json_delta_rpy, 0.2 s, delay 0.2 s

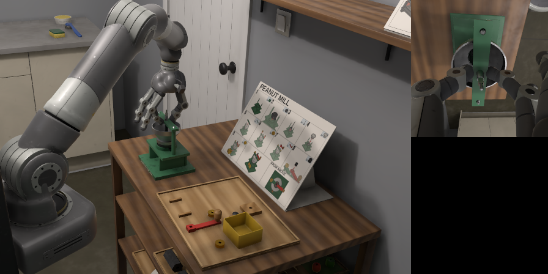R 655 216 184, -5 3 -100, -93 35 5, 17, tips 0 -21 175, 30 95 177, 0 20 177, -30 95 176. Camera -350 -863 855, 67 60 -45, 68 -73 4

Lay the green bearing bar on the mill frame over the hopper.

{"arm": {"position": {"x": -0.7, "y": 0.1, "z": -0.8}, "grip": 0.02, "thumb": {"thumb_x": 0.0, "thumb_y": -18.0, "thumb_z": 8.5}, "middle": {"middle_x": 0.0, "middle_y": 27.5, "middle_z": 15.0}}}
